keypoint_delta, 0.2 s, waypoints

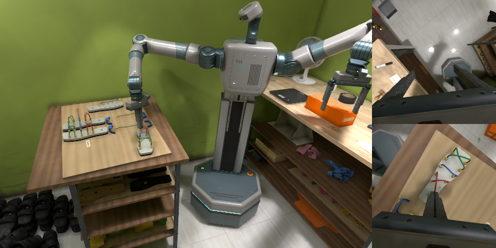R -237 748 1228, 9 99 -13, -69 -3 -72, 3. L 712 462 974, 0 100 0, -99 0 12, 128. Base. Camera 833, 2 51 86, 100 -4 0

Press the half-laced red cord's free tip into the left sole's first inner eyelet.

R481504505529491472537491478 L500500500 B500500500
